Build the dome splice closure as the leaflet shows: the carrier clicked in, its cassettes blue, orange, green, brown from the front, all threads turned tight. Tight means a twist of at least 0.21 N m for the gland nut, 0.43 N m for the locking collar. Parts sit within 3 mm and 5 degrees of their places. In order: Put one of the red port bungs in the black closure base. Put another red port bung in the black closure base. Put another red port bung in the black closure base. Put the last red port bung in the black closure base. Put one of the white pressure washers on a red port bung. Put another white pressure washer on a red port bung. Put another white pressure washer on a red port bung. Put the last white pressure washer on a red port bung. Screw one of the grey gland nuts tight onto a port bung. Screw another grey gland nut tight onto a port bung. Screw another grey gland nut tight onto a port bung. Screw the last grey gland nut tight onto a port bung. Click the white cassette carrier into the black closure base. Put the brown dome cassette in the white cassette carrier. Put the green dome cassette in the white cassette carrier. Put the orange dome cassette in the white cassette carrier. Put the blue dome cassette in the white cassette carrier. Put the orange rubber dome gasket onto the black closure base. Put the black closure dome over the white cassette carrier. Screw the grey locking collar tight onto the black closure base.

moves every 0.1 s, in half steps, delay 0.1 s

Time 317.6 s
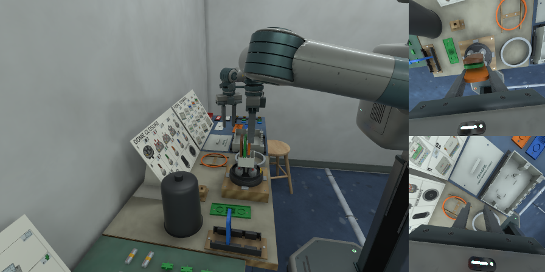C524 R528610522500600500598500519039e602545565 L542593444498600491523509597057e536509367

hold
L502498496
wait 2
L502500498
L502504498
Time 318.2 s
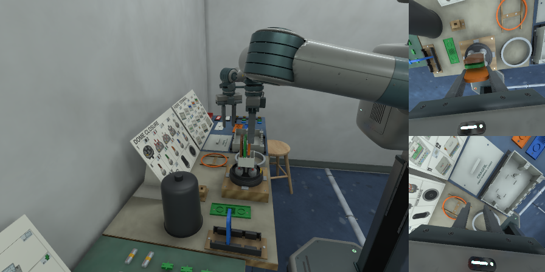C524 R528610522500600500598500519039e602545565 L542593443498600491523509597057e536509366

L502508498
L502510498
L502508498
L502508500
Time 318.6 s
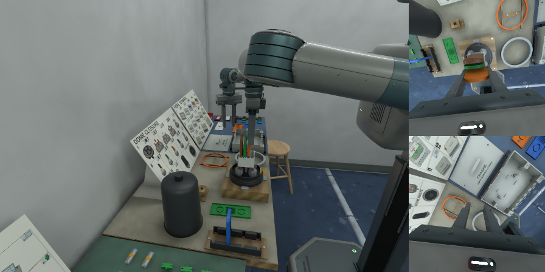C524 R528610522500600500598500519039e602545565 L542595443498600491523509597057e535510367

L502506500
L502506500
L502506498502500500500
L502508496508500499500
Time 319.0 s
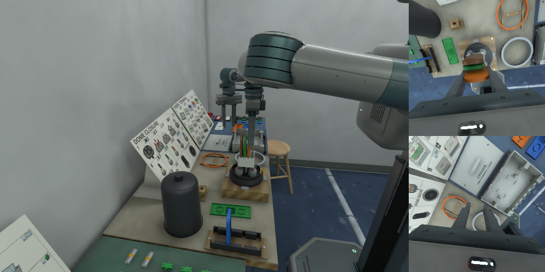C524 R528609522500600500598500519039e602545565 L542596444498600491523509597057e535511367

L502508494512500497500
L501508492514500495500
L501508492512500497500
L501510492508500497500
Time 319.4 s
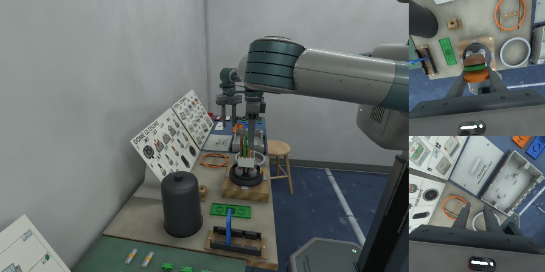C524 R528609522500600500598500519039e602545565 L542598443500600498523502597057e535513362

L500510494
L500510496
L502512498
L502512498
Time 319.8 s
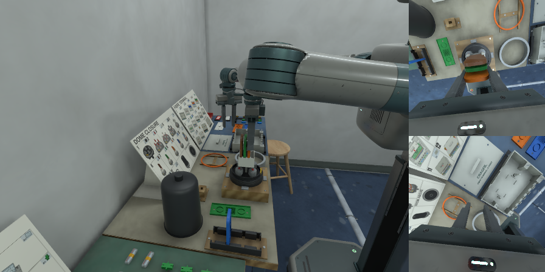C524 R528609522500600500598500519039e602545565 L542600442500600500523500597057e534515360

L502512498
L502512496
L502512496
L502512496
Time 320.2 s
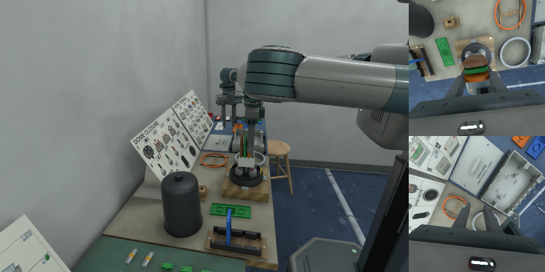C524 R528610522500600500598500519039e602545565 L542602442500600499523500597057e534516360

L502512498
L502512498
L502512498
hold
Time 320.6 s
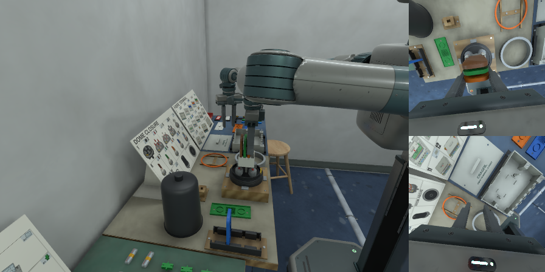C524 R528609522500600500598500519039e602545565 L542604442500600499523500597057e534518360

hold
hold
L500500496502500500517
hold
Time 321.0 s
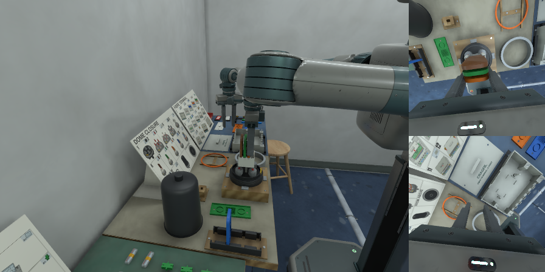C524 R528609522500600500598500519039e602545565 L542605442500600499523501597058e534518361

hold
L502498498
hold
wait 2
L523490492
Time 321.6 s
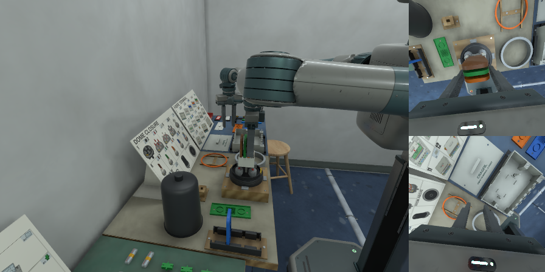C524 R528609522500600500598500519039e602545565 L542605442500600500523500597074e534519360

L544482481500500500503e503482492
L552474452
L542470419
L512474393
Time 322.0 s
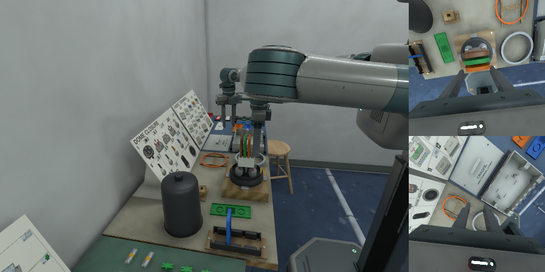C524 R528609522500600499598500519039e602545565 L548603438500600500523500597077e534516358

L483482378
L460490375e526500372
L447494378e532502376
L441498381e535508384
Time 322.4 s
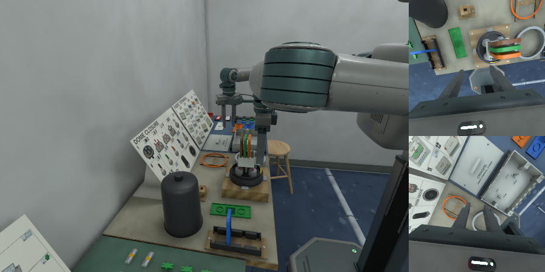C524 R528609522500600500598500519039e602545565 L545600419500600501523499597077e537515339

L437500383498498500500e539512389
L435504383e540518397
L433506384e544514401
L431508386
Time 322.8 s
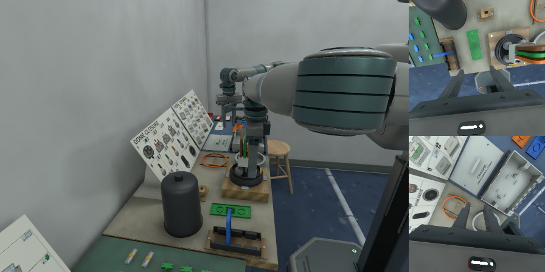C524 R528609522500600500598500519039e602545565 L533600397501600500522499597077e545517314

L428512388
L428516390
L430524396
L442540415
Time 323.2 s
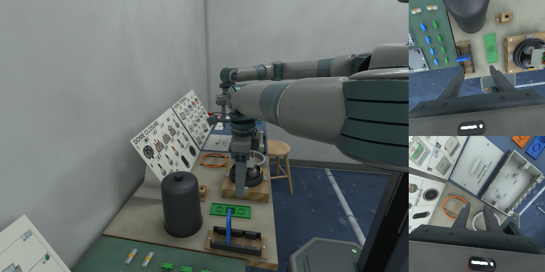C524 R528609522500600500598500519039e602545565 L522602381501600500522499597077e551519304

L458554441e512526479
L480560468
L491552487
L500532498
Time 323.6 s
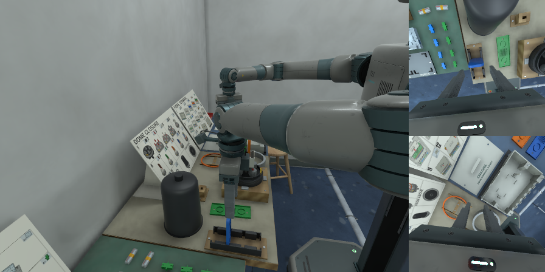C524 R528609522500600500598500519039e602545565 L515611371501600500522500598077e554524298

L502514500
hold
hold
hold
hold
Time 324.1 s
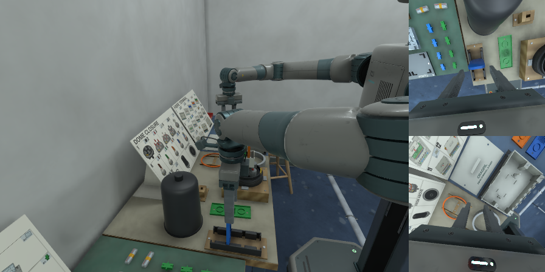C524 R528609522500600500598500519039e602545565 L515614371500600500522500598077e554526299

hold
L502498502
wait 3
L504514500
L504534500500498500500
L504562498
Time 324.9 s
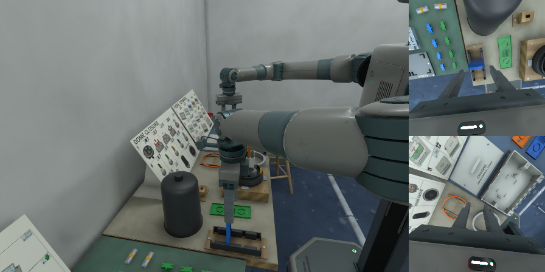C524 R528609522500600500598500519039e602545565 L515615371500600500522500598077e554526299

L502580498
L502584500
L502574500
L502550500502500502500
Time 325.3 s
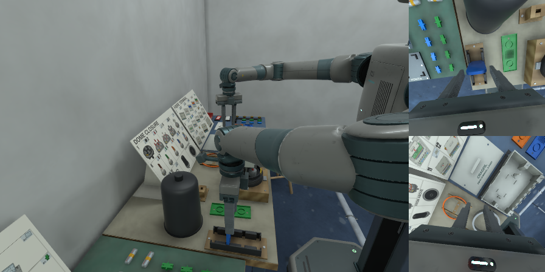C524 R528609522500600500598500519039e602545565 L515628371501600500521500598077e552534301

L502530500e496510506
Le495504508
L502504500
hold
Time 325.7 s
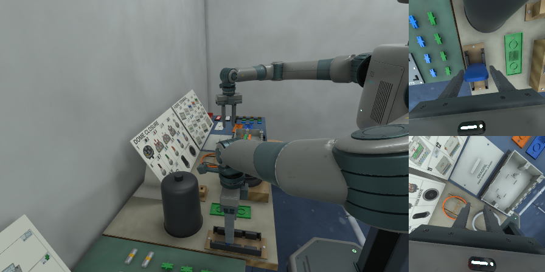C524 R528609522500600500598500519039e602545565 L515634371500600500521500598077e552535301

hold
hold
L502498500500500500468
hold
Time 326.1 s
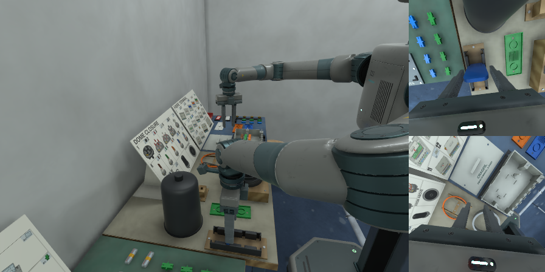C524 R528609522500600500598500519039e602545565 L515634371500600500521500598077e552535301

hold
hold
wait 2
L502472500
L502446500
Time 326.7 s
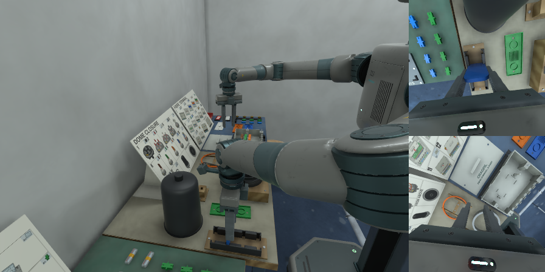C524 R528609522500600500598500519039e602545565 L515634371500600500521500598057e552535301

L502406500
L506384502
L515378517498500500500e502440502
L529386538
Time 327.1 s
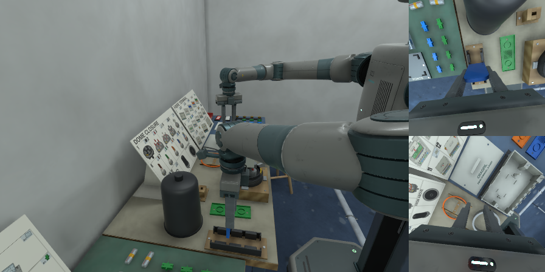C524 R528609522500600500598500519039e602545565 L515617372500600501521500598057e554527299

L545408566496502500500
L559426589496502500500
L566440601496502500500
L572448608496500500500e455460587
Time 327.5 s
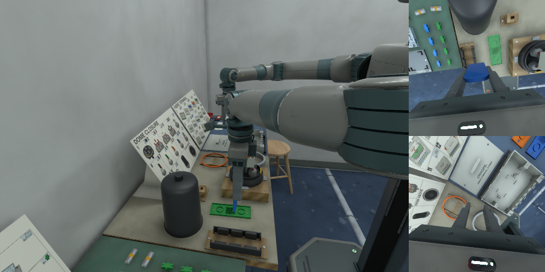C524 R528609522500600500598500519039e602545565 L522604382499600499522502598057e551521303

L570452610496500500500e454460599
L570456612496500500500e456460607
L568460612e459466613
L567464614498500500500e465464620
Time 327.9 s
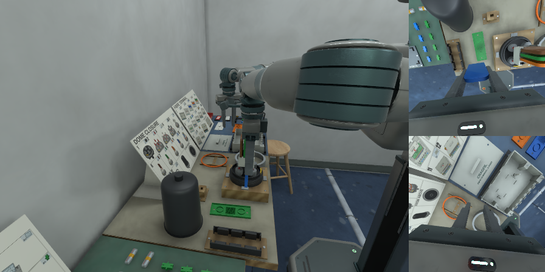C524 R528609522500600500598500519039e602545565 L533596401499600496522505597057e544514319

L565466615498500500500
L563468619498502500500
L555472623496502500500
L547480622
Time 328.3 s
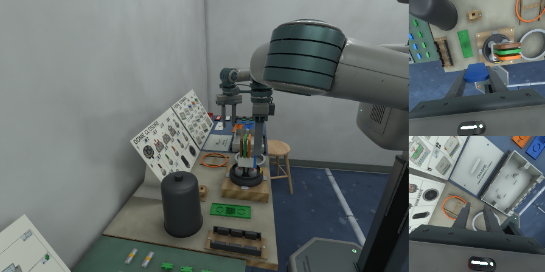C524 R528609522500600500598500519039e602545565 L544591420499600494522507597057e539508339

L527492614498500502500e490492630
L508504599498500502500e494502610
L493516568e496510578
L487524535
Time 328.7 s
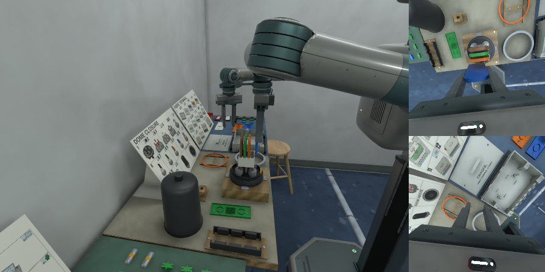C524 R528609522500600500598500519039e602545565 L548590440498600491522509597057e537505361

L489520511
hold
L498502498
hold
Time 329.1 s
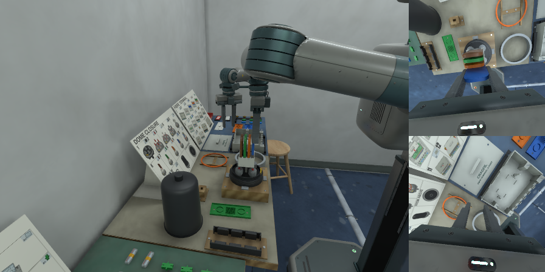C524 R528609522500600500598500519039e602545565 L546593443498600491523509597057e536507367

hold
hold
hold
L502500494
hold
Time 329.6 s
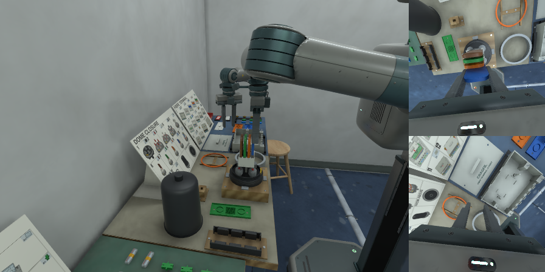C524 R528610522500600500598500519039e602545565 L546593443498600491523509597057e536508367

hold
hold
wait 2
L502504498
L502508498
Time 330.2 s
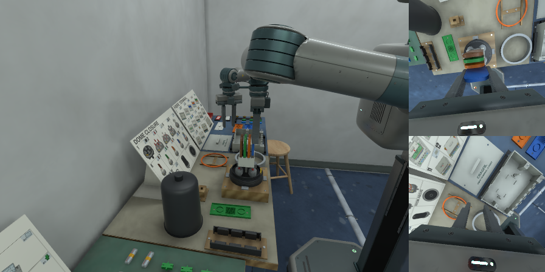C524 R528610522500600500598500519039e602545565 L546593442498600491523509597057e536508366

L502510498
L500508498
L502508500
L502506500
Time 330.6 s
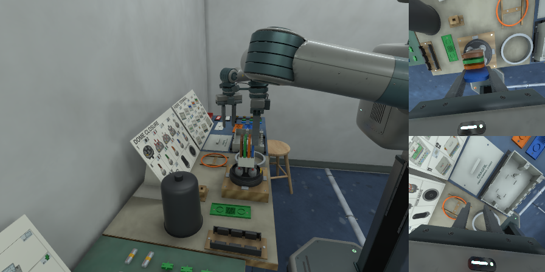C524 R528610522500600500598500519039e602545565 L546595442498600491523509597057e536509367

L502506500
L502506498502502500500
L502506496506500498500
L501508492512500497500
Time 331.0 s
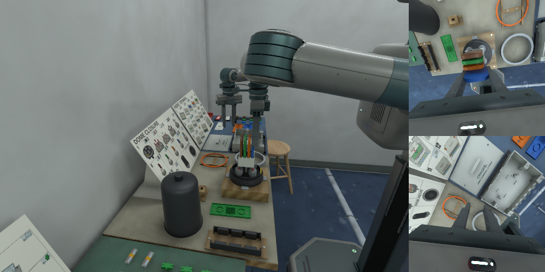C524 R528610522500600500598500519039e602545565 L546596443498600491523509597057e535510367

L501508492514500497500
L501510490514500497500
L501510492
L500510494504500498500
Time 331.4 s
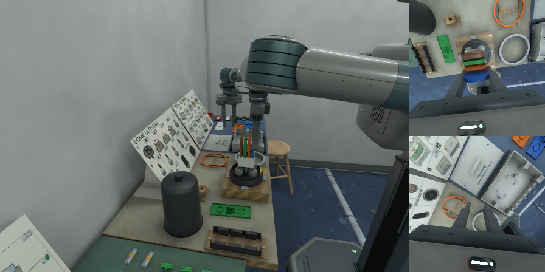C524 R528609522500600500598500519039e602545565 L546598442500600499523501597057e535512361

L500510496
L500512498
L502512498
L502512496
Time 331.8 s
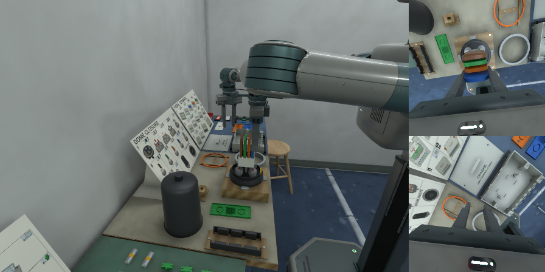C524 R528610522500600500598500519039e602545565 L546601442500600500523500597057e534515360

L502512496
L500512496
L500512496
L500512498
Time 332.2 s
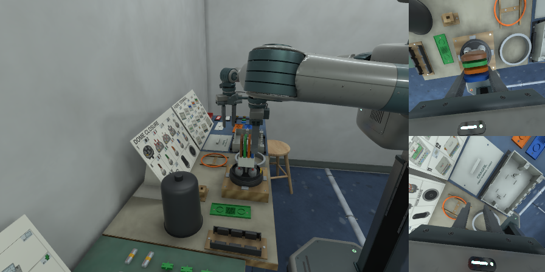C524 R528610522500600500598500519039e602545565 L546603441500600500523500597057e534516360

L502512498
L502512498
hold
hold
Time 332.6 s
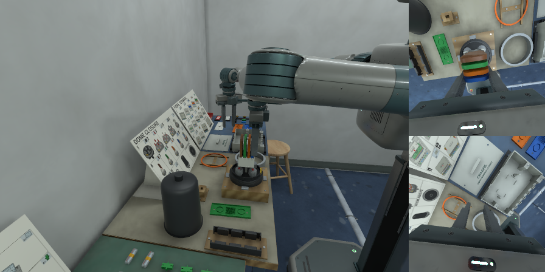C524 R528610522500600500598500519039e602545565 L546605441500600500523500597057e534517360

hold
L502500498502500500517
hold
hold
L502498496500500500500
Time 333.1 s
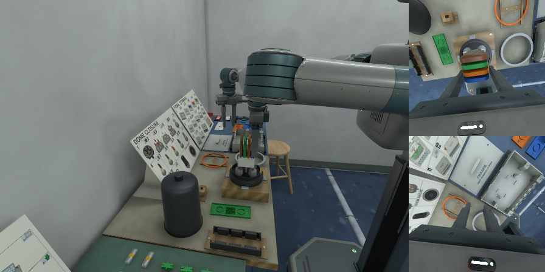C524 R528610522500600500598500519039e602545565 L546605441500600500523500597074e534518360

hold
hold
R501498492504486500500 L502474498
R499502486506470500478 L502446498
R496508478510450503500 L500408498e511444493
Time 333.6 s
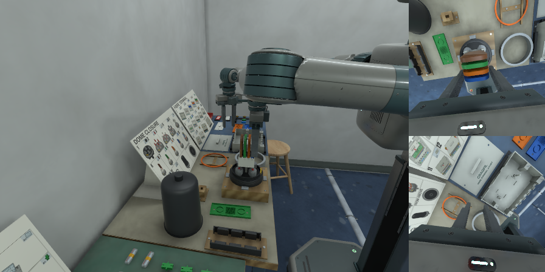C524 R528610522500600500597500522034e602545565 L546604441500600500523500597074e534517360

R494512473512436505500 L500384496e515430491
R494516469513428509500 L496370494e519424487
R494518469513424509500 L491368489e519432483
R492520469513424511500 L466384473e519446467
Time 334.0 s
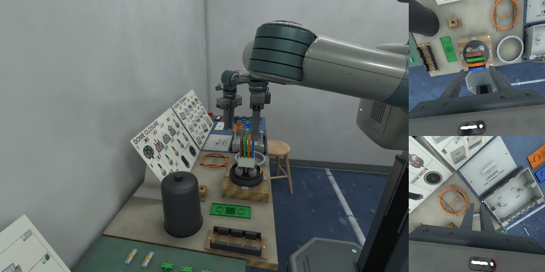C524 R527612518495600506583500556017e600545563 L545585441500600500523500597074e536507358

R490522469511424513500 L437404455
R489522465509424515500 L411436437
R489522465509424515500 L397464428
R491520465507424515500 L392490423
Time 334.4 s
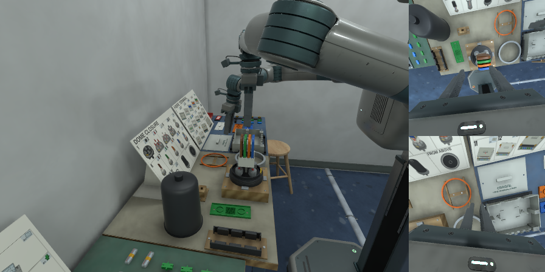C524 R525616513485598508551500586017e599547563 L534570434500600500523499597074e539499351

R491522465505424514500 L390506423500498502472
R493522465503424516500 L390516423
R493524465501424516500e521512514 L390522423e499528464
R495522463499424518500e525510516 L392530423
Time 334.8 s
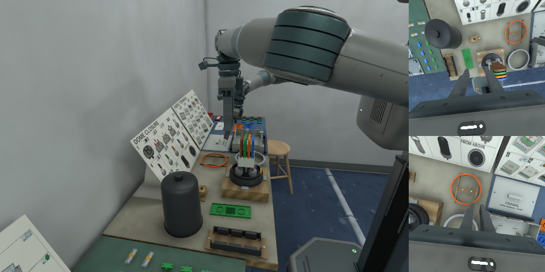C524 R523620507474597502509500600017e602549564 L516571422500600501522499597046e539503341

R493522463497424518500 L391536425
R495524463495424516500 L393542428
R497524464493424515500 L393546428
R497524464493422515500 L395552430
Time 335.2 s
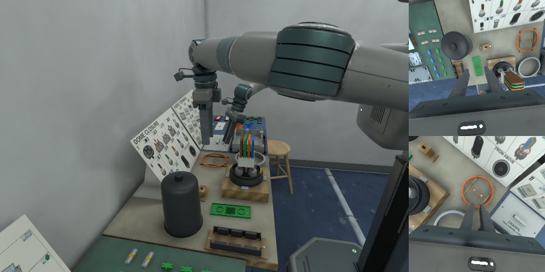C524 R522624501467594488465500594017e606551567 L497577409501600501522499597046e539508335

R499524464491422515500 L399556432
R501526464489422513500 L410558439
R501526466487424511500 L424558448498498502500
R504528468485424511500 L449554464
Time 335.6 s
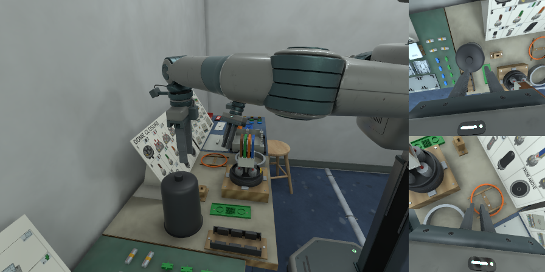C524 R521630495471589466424501565017e609555568 L479588397501600501522499598046e537518335

R504528472485426509500 L471546480
R508528479485432509500 L490530493500500502500
R507526485487442507500
R507522490492460503500
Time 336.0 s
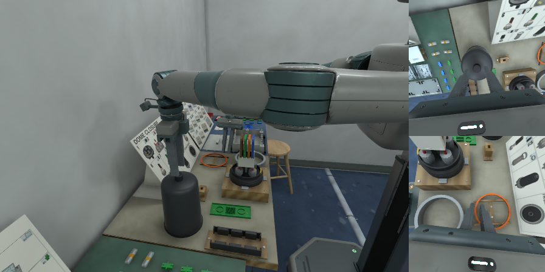C524 R522634491483585451406501534017e607559566 L475594395501600500521500598046e537521336

R504516496
hold
hold
hold
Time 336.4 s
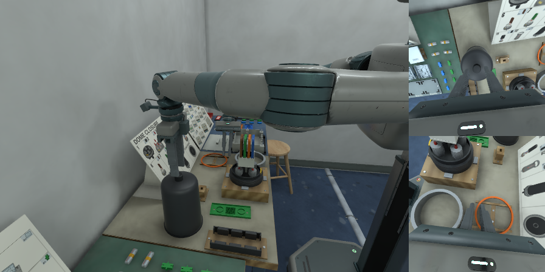C524 R522637490489584447402501521017e605563563 L475594395500600500521500598046e537521336

hold
hold
hold
R502498500
L504498500
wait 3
R502514500
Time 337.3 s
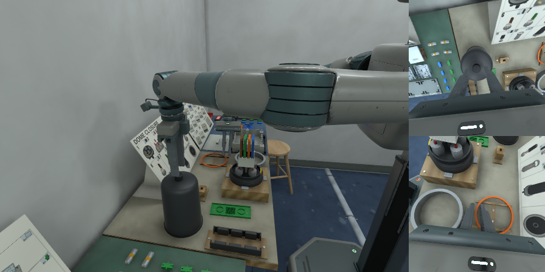C524 R522637491489584447402501521017e605563563 L475594395500600500521500598046e537521336

R502530500
R502540500
R500536498e493514489
R502526498
